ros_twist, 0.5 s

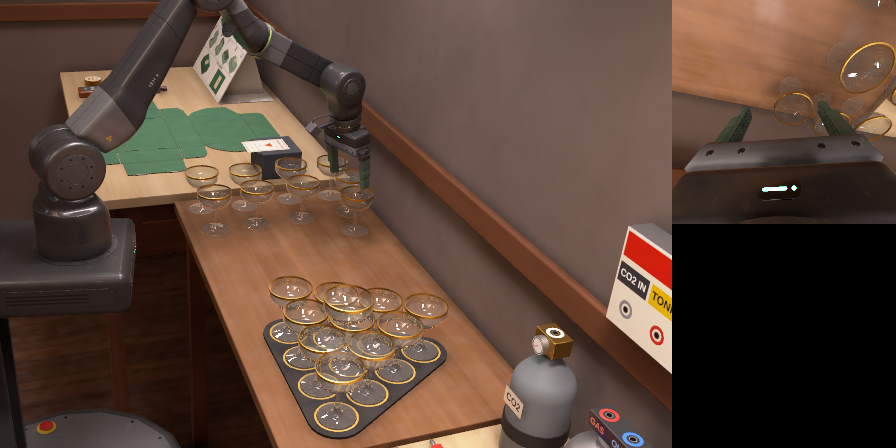R 651 186 166, 13 7 -99, -50 87 0, 96. Base. Camera 288 -1489 908, 18 87 -45, 98 -17 6

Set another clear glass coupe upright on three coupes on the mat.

twist: {linear: {x: 0.056, y: 0.068, z: -0.061}, angular: {x: 0.01, y: -0.02, z: 0.26}}
gripper: {position: 0.096}
cmd_vel: {linear: {x: 0.000, y: 0.000}, angular: {z: 0.000}}
